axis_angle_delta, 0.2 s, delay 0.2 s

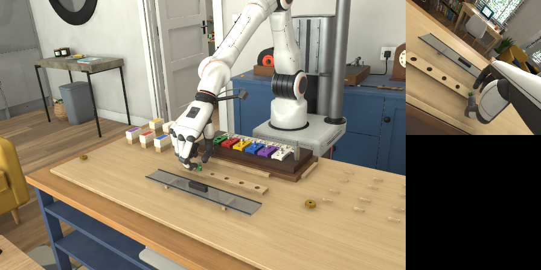R 653 -9 875, 0 0 -100, 100 0 0, 13, tips 25 42 154, 25 91 156, 9 62 105, -14 57 94, -30 55 84. Base. Camera 1372 619 1358, -71 -60 -37, -62 78 -7

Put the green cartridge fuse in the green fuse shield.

position: 0.0 0.0 0.0; gripper: 0.6; thumb: 0.0 0.5 0.0; index: 0.1 -0.6 0.0; middle: 0.0 0.0 0.0; ring: 0.0 0.0 0.0; little: 0.0 0.0 0.0
base: 0.0 0.0 0.0
